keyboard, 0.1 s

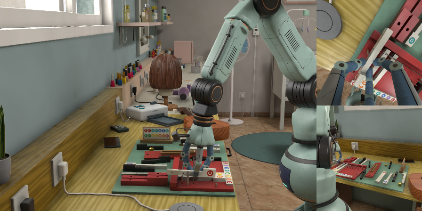R 115 455 1238, -12 99 1, 5 0 100, 18, tips 0 -17 146, 14 9 146, -15 9 146. Base. Camera 521, 0 20 98, 100 1 0

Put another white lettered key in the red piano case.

> a7 r11 w11 q3 x14
